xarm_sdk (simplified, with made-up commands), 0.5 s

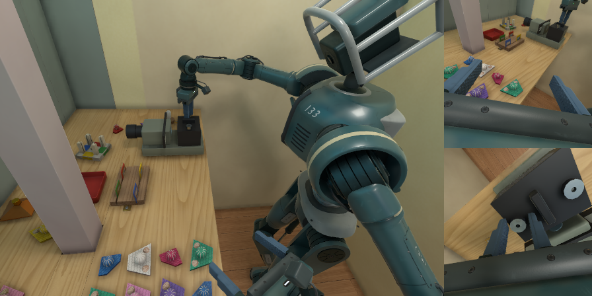R 520 -241 1063, 1 -1 -100, 14 99 -1, 33. L 267 373 1124, 71 -65 -26, -69 -72 -9, 110. Base. Camera 301 613 1547, 6 -80 -60, -99 -13 7
right.set_servo_cartesian([520.2, -240.6, 1063.3, -179.3, 0.5, 172.0])
right.set_gripper_position(257)
left.set_servo_cartesian([267.2, 372.6, 1123.6, -160.8, -74.2, -62.4])
left.set_gripper_position(850)
base.move(0.0, 0.0, 0.0)

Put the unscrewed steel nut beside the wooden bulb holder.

right.set_servo_cartesian([520.3, -240.5, 1064.1, -179.3, 0.3, 177.7])
right.set_gripper_position(110)
left.set_servo_cartesian([267.2, 372.6, 1123.7, -160.8, -74.2, -62.4])
